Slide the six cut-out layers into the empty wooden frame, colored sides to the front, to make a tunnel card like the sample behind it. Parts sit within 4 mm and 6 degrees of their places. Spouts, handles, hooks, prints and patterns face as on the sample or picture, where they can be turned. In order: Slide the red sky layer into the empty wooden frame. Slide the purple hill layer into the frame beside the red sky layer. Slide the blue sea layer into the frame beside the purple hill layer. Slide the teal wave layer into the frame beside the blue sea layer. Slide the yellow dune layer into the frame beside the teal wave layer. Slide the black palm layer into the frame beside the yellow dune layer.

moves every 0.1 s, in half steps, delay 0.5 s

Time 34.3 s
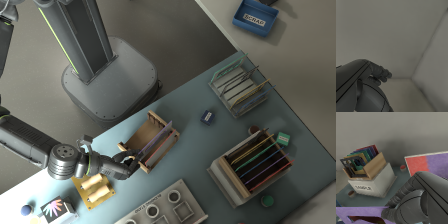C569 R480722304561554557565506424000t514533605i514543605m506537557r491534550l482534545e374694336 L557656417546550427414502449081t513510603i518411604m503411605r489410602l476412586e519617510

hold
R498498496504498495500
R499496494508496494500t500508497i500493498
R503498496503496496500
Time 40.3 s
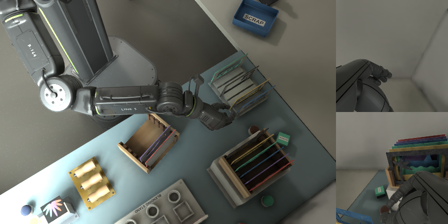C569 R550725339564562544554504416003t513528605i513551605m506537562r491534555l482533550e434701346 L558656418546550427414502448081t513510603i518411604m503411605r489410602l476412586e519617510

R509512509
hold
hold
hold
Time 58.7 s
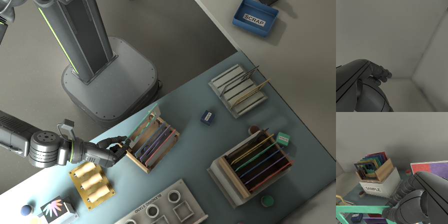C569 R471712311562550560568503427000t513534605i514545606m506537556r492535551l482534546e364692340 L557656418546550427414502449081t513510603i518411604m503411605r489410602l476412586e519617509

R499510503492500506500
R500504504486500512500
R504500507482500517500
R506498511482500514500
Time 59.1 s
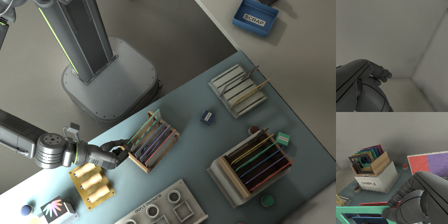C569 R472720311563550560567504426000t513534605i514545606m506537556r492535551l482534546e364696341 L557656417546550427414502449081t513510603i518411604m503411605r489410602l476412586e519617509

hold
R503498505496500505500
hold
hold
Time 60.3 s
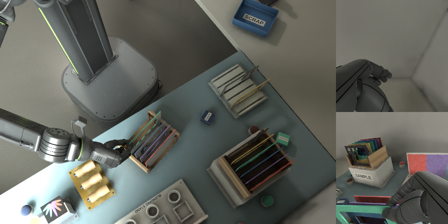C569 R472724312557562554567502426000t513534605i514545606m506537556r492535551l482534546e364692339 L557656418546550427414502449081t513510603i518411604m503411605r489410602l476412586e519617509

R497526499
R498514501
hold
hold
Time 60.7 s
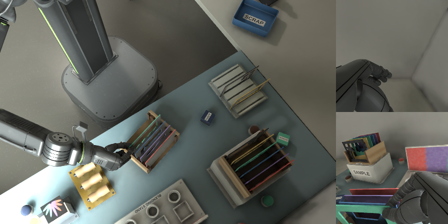C569 R472732311559560555567502426000t513534605i514545606m506537556r492535551l482534546e365697341 L557656417545550427414502449081t513510603i518411604m503411605r489410602l476412586e519617510

R499500503t500505499i500495499
Rt500501500i500498500
Rt500499500i500501500
Rt500499500
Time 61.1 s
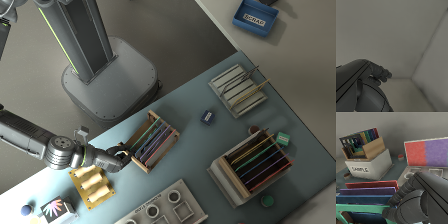C569 R472735311559559555567503426000t513534605i514545606m506537556r492535551l482534546e366699341 L557656418546550427414502449081t513510603i518411604m503411605r489410602l476412586e519617510

R499500503t500498499i500503499
Ri500505500
Rt500496499i499506499
Rm500500501r500500501
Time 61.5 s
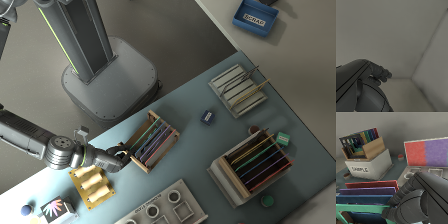C569 R472735311559559555567503426000t513533605i514545606m506537556r492535551l482534546e366699341 L557656418546550427414502449081t513510603i518411604m503411605r489410602l476412586e519617509

Rt500498500m500499503r500500502l500500501
Rr500499503l500499503
Rm500499503l500499503
Rm500500502r500499502
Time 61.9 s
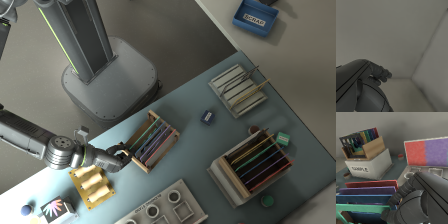C569 R472735311559559555567503426001t513529604i513549605m506537556r492535551l482534546e366699341 L558656417546550427414502449081t513510603i518411604m503411605r489410602l476412586e519617509

R496496502m500500502r500500502l501500502
R489488497
R484478491m500501501
R486462487
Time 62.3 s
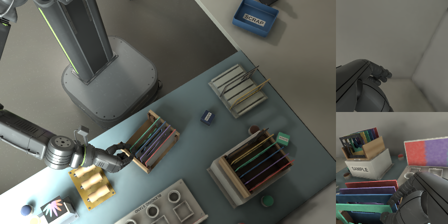C569 R472735311559559555567503426002t513528604i513551605m506535560r492534554l482533549e366699341 L557656418546550427414502449081t513510603i518411604m503411605r489410602l476412586e519617509

R499448489500502500500
R535442506
R572446530498504501500m500500501
R603460549498506501500
R616474556498506501500
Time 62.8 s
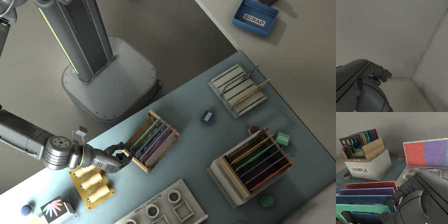C569 R470732310559559555567503426003t513528604i513551605m506536562r492534555l483533550e365697341 L557656418546550427414502449081t513510603i518411604m503411605r489410602l476412586e519617510

R619484559498508501500
R618492560498508501500
R618496560498508501500
R618498560498508501500
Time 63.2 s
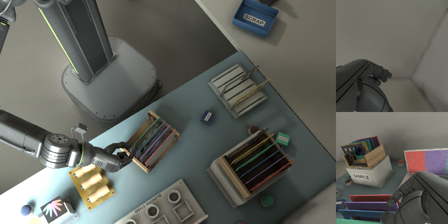C569 R477724311559560554566503425003t513528604i513551605m506536562r492534555l483533550e370696338 L557656417546550427414502448081t513510603i518411604m503411605r489410602l476412586e519617509

R619498559498508501500
R619498559498508501500
R619498559499508503500
R618498560499508503500
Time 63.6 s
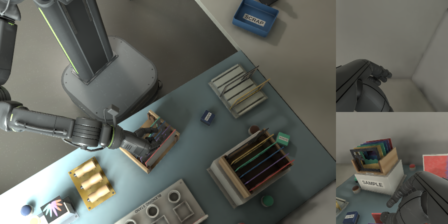C569 R497722321561561551562503422003t513528604i513551605m506536563r492534555l483533550e385702336 L558656418546550427414502448081t513510603i518411604m503411605r489410602l476412586e519617509

R616500561499510503500e619510537
R612504558498508501500
R602520552498508501500
R587534544
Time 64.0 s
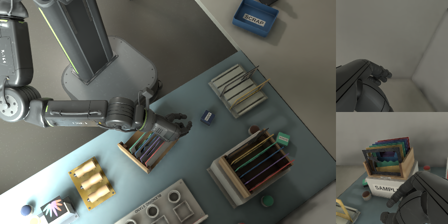C569 R521722332562562548559504419003t513528604i513551605m506536563r492534555l483533550e405707339 L558656418546550427414502448081t513510603i518411604m503411605r489410602l476412586e519617510

R563550534
R541556526
R525552518
R519538515500502500500
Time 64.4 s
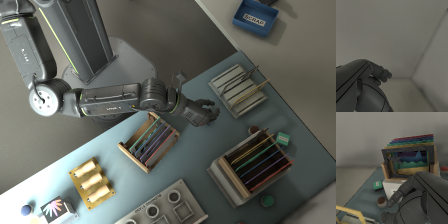C569 R538722341564562545555504417003t513528604i513551605m506536563r492534555l483533550e425709346 L558656418546550427414502448081t513510603i518411604m503411605r489410602l476412586e519617510

R516524514
R513518511
R509510509
hold
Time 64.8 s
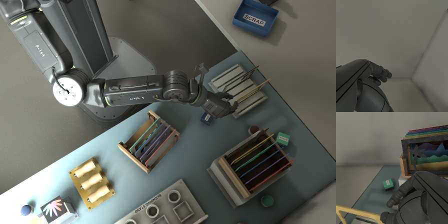C569 R550730347564563544554504416003t513528604i513551605m506536563r492534555l483533550e434711353 L558656418546550427414502448081t513510603i518411604m503411605r489410602l476412586e519617510

hold
hold
hold
hold
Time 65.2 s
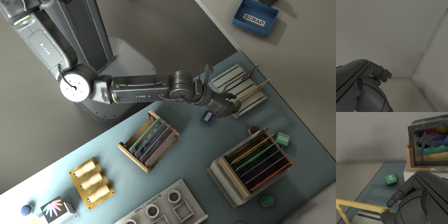C569 R553735349564563544554504416003t513528604i513551605m506536563r492534555l483533550e437712356 L558656418545550427414502448081t513510603i518411604m503411605r489410602l476412586e519617510

R495500498
hold
hold
R497498499
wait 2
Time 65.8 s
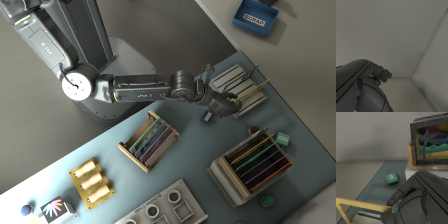C569 R553735349564563544553504416003t513528604i513551605m506536563r492534555l483533550e437712356 L558656418545550426414502449081t513510603i518411604m503411605r489410602l476412586e519617510

Rt499504500i500496500
hold
Rt500504500i501496500
Rt500504500i500496500
Rt500504500i500496500
Rt500503500i501495500
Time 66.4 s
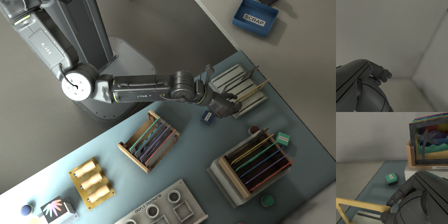C569 R553735349564563544553504416001t513529604i513550605m506536563r492534555l483533550e437712356 L558656418545550426414502449081t513510603i518411604m503411605r489410602l476412586e519617510

Rt501503499i501496499m500500499l500500499
Rt501505498i501495498m500500497r500500498l500500498
R497492499t501508498i501494498
R497478499504502498500t500508498i501494498m500500497r500500497l500500498
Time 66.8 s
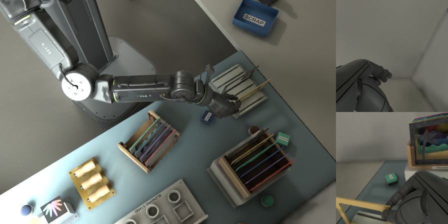C569 R553735349564563544553504416000t513533605i514546606m506536563r492534555l483533550e437712356 L558656418545550426414502449081t513510603i518411604m503411605r489410602l476412586e519617510

R496454497506506494500t500507498i501493498m500500497l500500498
R496428493511510490500r500500498e498486488
R491402487511510490500
R481384481510508493500
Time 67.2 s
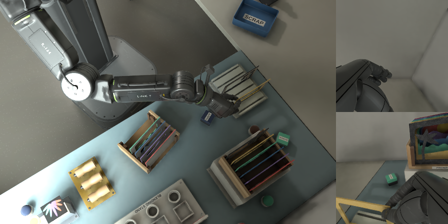C569 R553735349564563544553504416000t513534605i514545606m506537560r492534554l482533548e437712356 L558656418545550427414502449081t513510603i518411604m503411605r489410602l476412586e519617510

R460386471506502494500m500500499r500501499l500501499
R433400463503498496500
R407430457501492497500
R386460456501488497500e399494445
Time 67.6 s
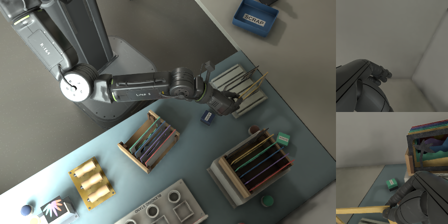C569 R553722347570557543549506413000t512534605i514545606m506537557r492534551l482533547e436710354 L558656418545550426414502449081t513510603i518411604m503411605r489410602l476412586e519617510

R375484456501486497500e380498448
R368496457501486497500e370496456
R367500457499484498500
R367500457498484496500
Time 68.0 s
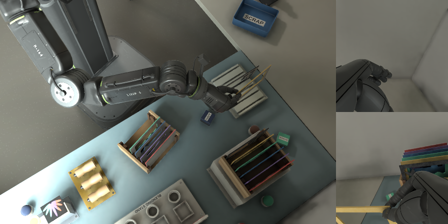C569 R542706341570555545550507414000t512534605i514545606m506537556r492535551l482534546e429706347 L558656418545550426414502449081t513510603i518411604m503411605r489410602l476412586e519617510

R368500457500484496500
R368500457500484496500t503506498
R368500457501486497500
R370500456501486497500
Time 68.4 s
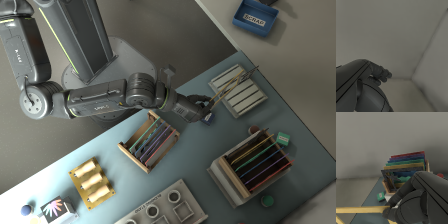C569 R523705334568554550556506417000t512534605i514545606m506537556r492535551l482534546e408706339 L558656418545550426414502449081t513510603i518411604m503411605r489410602l476412586e519617510

R375502456501488497500
R383506458499490498500
R393510460499494498500
R402512459
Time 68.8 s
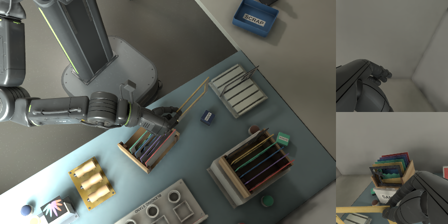C569 R498705326564553556564504423000t513534605i514545606m506537556r492535551l482534546e386701336 L558656418545550426414502449081t513510603i518411604m503411605r489410602l476412586e519617510

R418512464
R438510472
R461508482
R479504491
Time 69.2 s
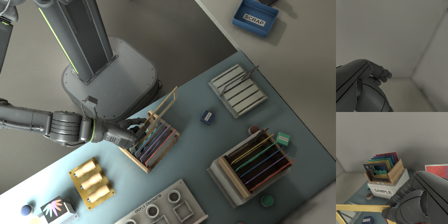C569 R480706320562552559567503426000t513534605i514545606m506537556r492535551l482534546e368694339 L557656418545550426414502449081t513510603i518411604m503411605r489410602l476412586e519617510

hold
hold
Rt501507498
hold
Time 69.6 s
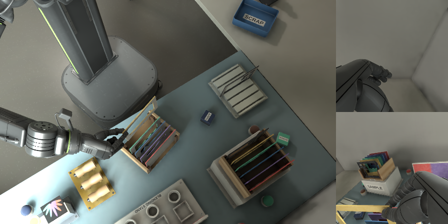C569 R468708314562552559568503426000t513534605i514545606m506537556r492535551l482534546e359690341 L557656418545550427414502449081t513510603i518411604m503411605r489410602l476412586e519617510

hold
hold
R500498504
hold
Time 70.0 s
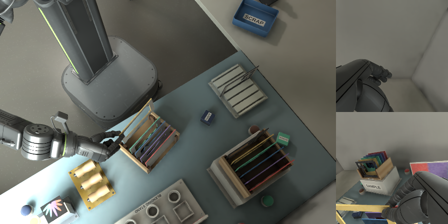C569 R467708314562552559568503427000t513534605i514545606m506537556r492535551l482534546e359690341 L558656417546550427414502449081t513510603i518411604m503411605r489410602l476412586e519617509

R500500504
hold
hold
R499512503498502501500
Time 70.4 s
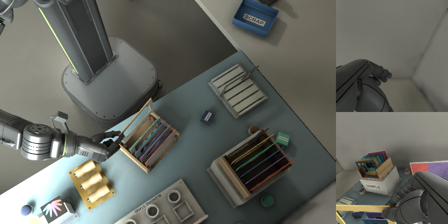C569 R467708314562552559568503427000t513534605i514545606m506537556r492535551l482534546e359690341 L557656417546550427414502449081t513510603i518411604m503411605r489410602l476412586e519617509

R500526504496502500500
R500546504494504501500
R500554504494504501500e500512504
R499552503
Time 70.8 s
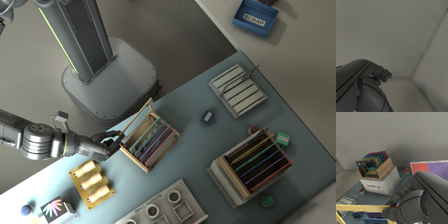C569 R468708314562552559568503427000t513534605i514545606m506537556r492535551l482534546e359690341 L557656417546550427414502449081t513510603i518411604m503411605r489410602l476412586e519617509

R499538503
R498528501
R498520501498500501500
R499510503492500506500
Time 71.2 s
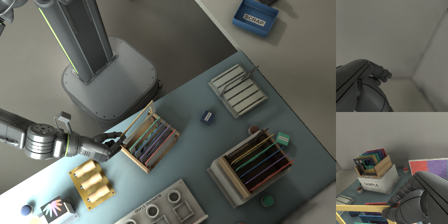C569 R468716314562554556566501425000t513534605i514545606m506537556r492535551l482534546e359692342 L557656418546550427414502449081t513510603i518411604m503411605r489410602l476412586e519617509

R502502504484500513500
R504500507482500517500
R506500511483500516500
hold
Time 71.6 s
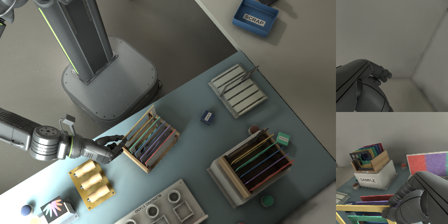C569 R468721314562555556566501425000t513534605i514545606m506537556r492535551l482534546e359694343 L557656417546550427414502449081t513510603i518411604m503411605r489410602l476412586e519617509

hold
R501498502498500501500
hold
hold
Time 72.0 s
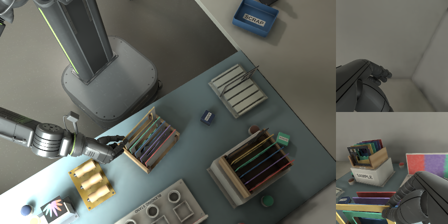C569 R468722315558564551566500425000t513534605i514545606m506537556r492535551l482534546e359691341 L557656418546550427414502449081t513510603i518411604m503411605r489410602l476412586e519617509

R498506501501502497500
R496516502
R496532500503502496500
R496544500503500496500
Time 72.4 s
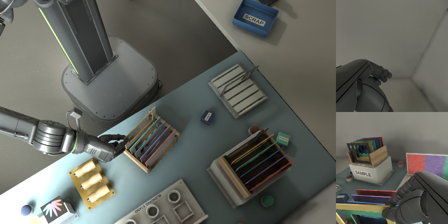C569 R469722315556566549566499425000t513534605i514545606m506537556r492535551l482534546e360690341 L557656417546550427414502449081t513510603i518411604m503411605r489410602l476412586e519617509

R496550500
R497548499504500498500
R498538501
R497526499502500499500
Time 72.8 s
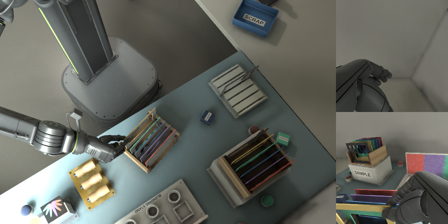C569 R468726315558565549565499424000t513534605i514545606m506537556r492535551l482534546e359691342 L557656418546550427414502449081t513510603i518411604m503411605r489410602l476412586e519617510

hold
hold
R499500503
hold
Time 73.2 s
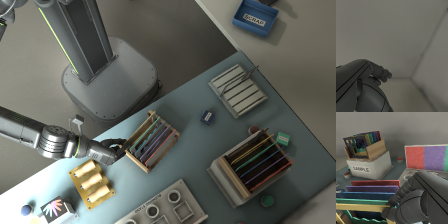C569 R468733314559563550565500424000t513534605i514545606m506537556r492535551l482534546e360697343 L557656417546550427414502449081t513510603i518411604m503411605r489410602l476412586e519617510

hold
Rt500503499i500496499
Rt499500500i500499500
Rt500499500i500501500
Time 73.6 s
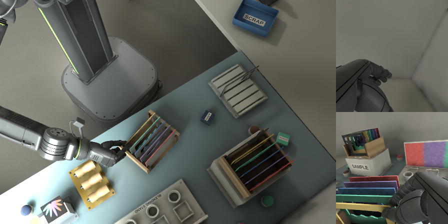C569 R468735314559563551566500424000t513534605i514545606m506537556r492535551l482534546e361698344 L557656418546550427414502449081t513510603i518411604m503411605r489410602l476412586e519617510

Rt500498500i500502500
Rt501498500i500503500
Rt500498500i499505500
Rt500496499i499509499m500500502r500500502l500500501
Rm500500504r500499502l500499502
